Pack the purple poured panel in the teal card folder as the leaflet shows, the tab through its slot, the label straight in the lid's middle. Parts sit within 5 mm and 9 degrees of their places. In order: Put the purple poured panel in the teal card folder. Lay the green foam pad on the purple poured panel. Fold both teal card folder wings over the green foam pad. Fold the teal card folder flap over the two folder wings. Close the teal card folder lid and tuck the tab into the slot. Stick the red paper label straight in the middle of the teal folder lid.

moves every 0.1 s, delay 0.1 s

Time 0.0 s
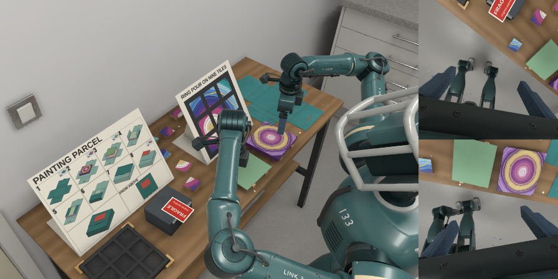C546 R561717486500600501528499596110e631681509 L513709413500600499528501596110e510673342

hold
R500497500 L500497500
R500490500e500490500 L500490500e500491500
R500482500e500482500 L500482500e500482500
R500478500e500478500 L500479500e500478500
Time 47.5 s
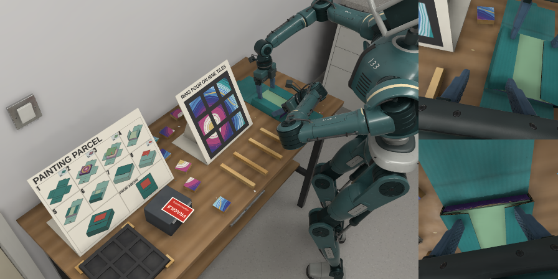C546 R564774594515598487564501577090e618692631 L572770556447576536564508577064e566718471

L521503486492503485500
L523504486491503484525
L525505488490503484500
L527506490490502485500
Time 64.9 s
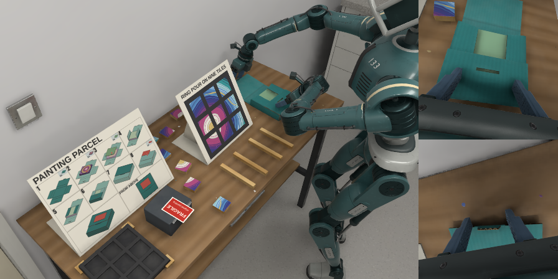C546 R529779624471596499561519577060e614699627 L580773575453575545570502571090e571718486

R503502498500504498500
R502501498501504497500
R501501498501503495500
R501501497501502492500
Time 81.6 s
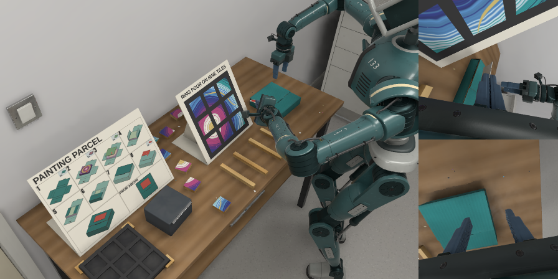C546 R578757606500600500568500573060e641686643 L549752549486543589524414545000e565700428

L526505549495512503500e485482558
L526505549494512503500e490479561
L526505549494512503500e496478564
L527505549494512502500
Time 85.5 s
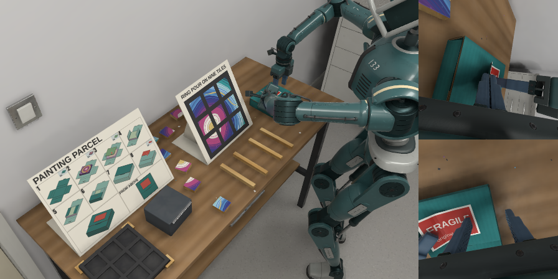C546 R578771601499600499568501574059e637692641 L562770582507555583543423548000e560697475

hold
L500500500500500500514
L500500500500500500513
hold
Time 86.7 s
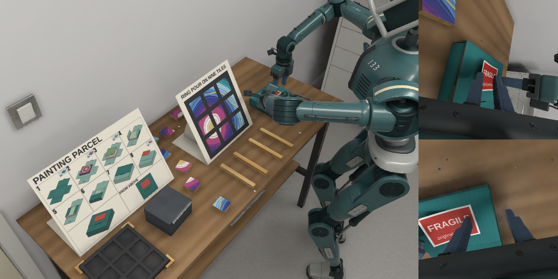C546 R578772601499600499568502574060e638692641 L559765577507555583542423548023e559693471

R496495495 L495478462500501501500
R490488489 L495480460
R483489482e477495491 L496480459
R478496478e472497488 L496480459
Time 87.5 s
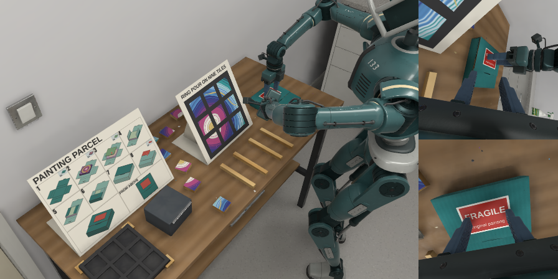C546 R567771589500600500568500574060e623692635 L556748543507555583543423547040e560674440

R500507500 L500500500
hold
hold
hold
hold
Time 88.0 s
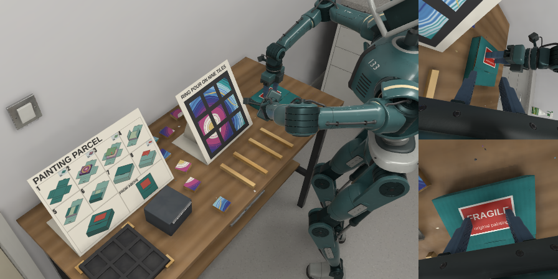C546 R567772589500600500568501574059e622693634 L556747543507555583543423547040e561672438

L498501501
hold
hold
hold
R503484503
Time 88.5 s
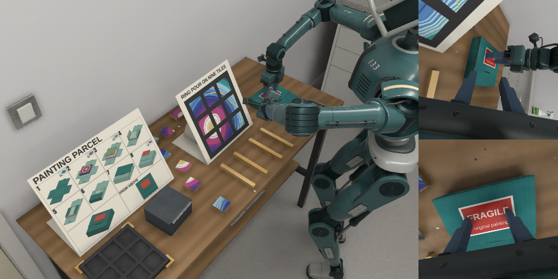C546 R567772589500600500568501574059e622693634 L556747543507555583543423547040e561672438

R506463507
R509451512
R514453516e522478513
R516455518e526479512
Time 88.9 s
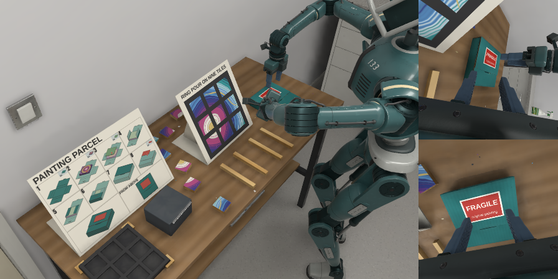C546 R570756592500600499568501574060e627688637 L556747543507555583543423547040e561672438

R515459517
R510475511
hold
R500500500
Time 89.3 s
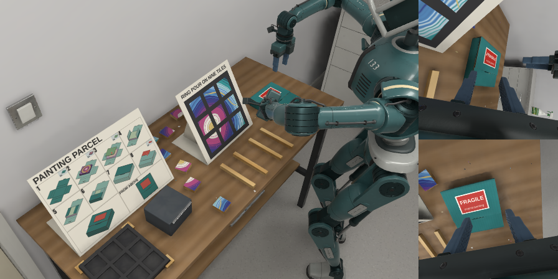C546 R575742598500600499568501573060e636682641 L556747543507555583543423547040e561672438

hold
hold
hold
R500500500
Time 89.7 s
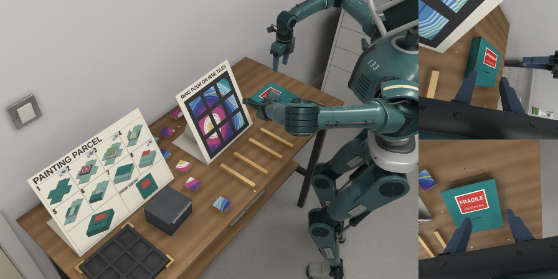C546 R575742598500600499568500574060e636681641 L556747543507555583543423547040e561672438

hold
hold
hold
hold
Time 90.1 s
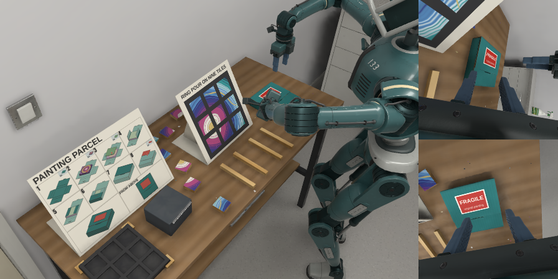C546 R575742598500600499568500574060e636681641 L556747543507555583543423547040e561672438

done
